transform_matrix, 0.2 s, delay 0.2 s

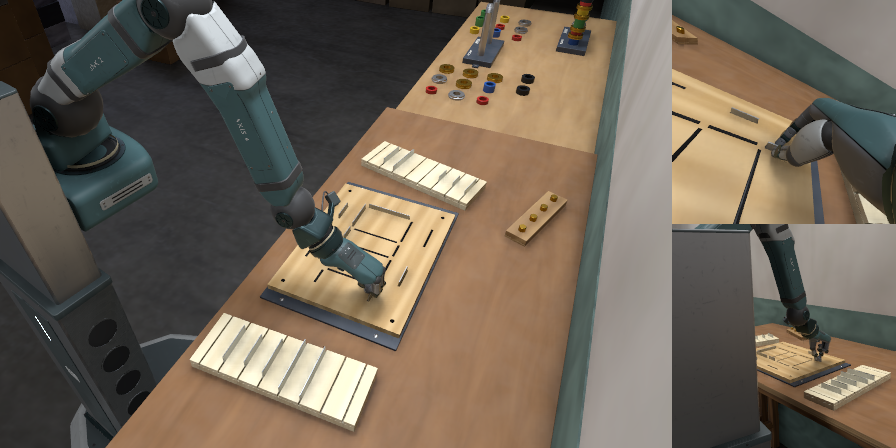R 245 -539 34, 26 -7 -96, -3 -100 7, 0, tips 15 40 124, 16 55 126, 6 44 63. Base. Camera -308 -861 769, 60 44 -66, 59 -81 0
matrix: 0.966 -0.025 0.258 0.245 -0.007 -0.997 -0.070 -0.539 0.260 0.066 -0.963 0.034; gripper: 0.000; thumb: 0.015 0.040 0.124; index: 0.016 0.055 0.126; middle: 0.006 0.044 0.063
base: 0.000 0.000 0.000

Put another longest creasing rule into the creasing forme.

matrix: 0.966 -0.028 0.256 0.245 -0.010 -0.997 -0.072 -0.539 0.257 0.067 -0.964 0.034; gripper: 0.004; thumb: 0.016 0.034 0.124; index: 0.015 0.061 0.125; middle: 0.007 0.043 0.070
